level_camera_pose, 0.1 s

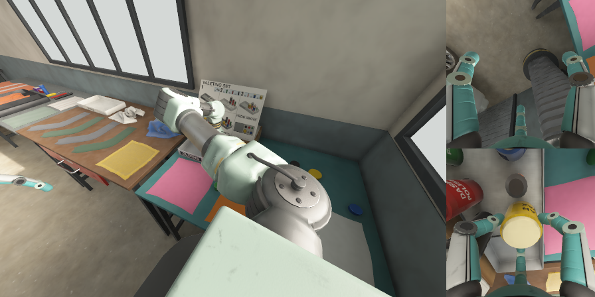R -39 564 622, 0 100 0, -89 0 -45, 62, tips 0 -39 146, 35 20 146, -32 19 146. L -476 317 136, 0 100 0, 50 0 87, 142, tips 0 82 147, 71 -41 147, -71 -41 147. Base. Head -60 42. Camera 665, 0 67 74, 100 0 0
R490641405500600500411500455062t500500500i500500500m500500500 L381579284500600500550500587142t500500500i500500500m500500500 B500500500 E500500

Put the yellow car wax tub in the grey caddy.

R490644405500600500411500455047t500516495i480488493m519489493
